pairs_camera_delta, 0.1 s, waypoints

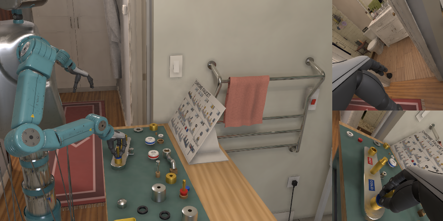R -207 184 1365, 2 90 43, 61 -35 71, 1, tips 16 38 124, 24 53 125, 6 55 125. L -479 -128 1851, -2 92 39, -71 27 -66, 96, tips 15 12 123, 21 -106 124, 4 -106 125. Base. Camera 780, 2 -92 -39

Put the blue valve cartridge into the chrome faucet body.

R: rotation rx=+0.0 ry=+0.0 rz=+0.1 grip=+6 thumb thumb_x=+0 thumb_y=-3 thumb_z=+0 index index_x=+0 index_y=+4 index_z=+0 middle middle_x=+0 middle_y=+3 middle_z=+0 | L: position x=+0 y=+0 z=+0 | base forward=+0 left=+0 turn_left=+0.0
